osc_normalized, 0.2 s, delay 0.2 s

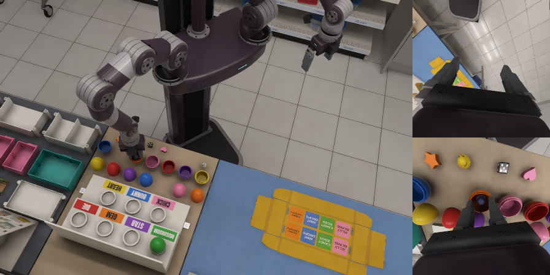R 135 -412 49, 0 1 -100, 46 89 1, 34. L 324 256 424, 0 0 -100, 0 100 0, 94. Base. Camera 850 -556 1405, -41 28 -87, 52 85 3

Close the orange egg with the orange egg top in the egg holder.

[0.215, 0.116, 0.054, -0.001, -0.001, 0.090, -0.50, -0.003, -0.001, 0.001, 0.000, 0.000, 0.000, -1.00, 0.000, 0.000, 0.000]
